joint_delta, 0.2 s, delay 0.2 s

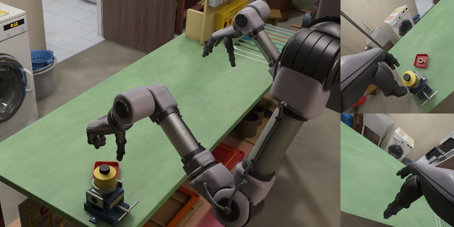R joints 17 1 113 1 -92 1, 530 -276 287, 0 0 -100, 100 0 0, 96, tips 15 -12 123, 26 105 124, 5 106 125, -16 106 122, -40 102 103. L joints 3 17 119 16 -84 4, 479 326 243, 0 0 -100, -100 8 0, 63, tips 15 -8 124, 24 -86 125, 5 -86 125, -11 -40 66, -27 -38 59. Torso joints 658. Base. Camera -201 990 987, 50 -67 -55, -78 -62 6

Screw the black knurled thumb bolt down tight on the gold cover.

done
